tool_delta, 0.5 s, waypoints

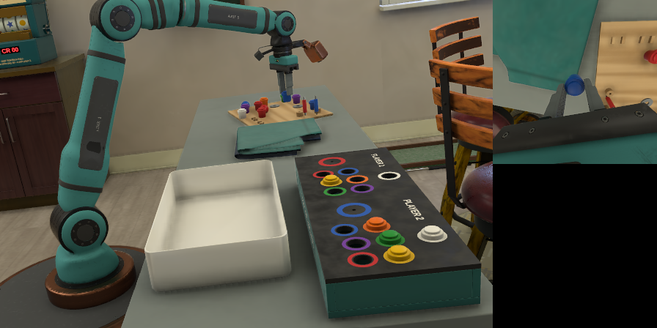R 93 361 1802, -1 100 0, -49 0 87, 33. Base. Camera 1238, -4 32 95, 99 12 0

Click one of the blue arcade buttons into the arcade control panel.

R604304499501500500467 B500500500
